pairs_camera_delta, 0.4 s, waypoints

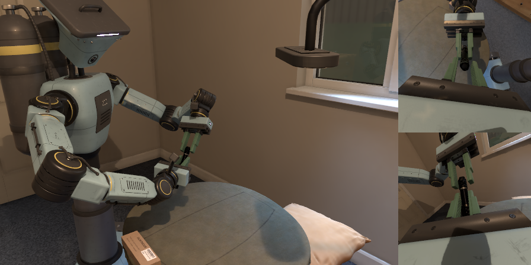R -54 96 1140, 33 -38 86, 94 20 -28, 17. L -40 59 1161, -29 89 -36, -87 -9 48, 30. Camera 610, -3 -95 -32

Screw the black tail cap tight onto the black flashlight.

R: position x=+0 y=+0 z=+0 rotation rx=-0.3 ry=+0.5 rz=-0.1 grip=-17 | L: position x=+0 y=+0 z=+0 rotation rx=+16.3 ry=-49.5 rz=+20.4
